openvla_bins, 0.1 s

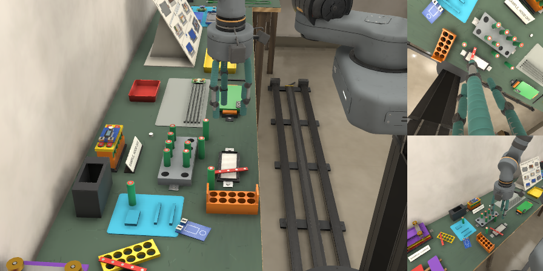R 57 -67 1144, 0 84 54, -95 -17 26, 60. Base. Camera 762, 0 -84 -54

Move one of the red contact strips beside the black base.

130 132 130 129 129 129 69 128 128 128
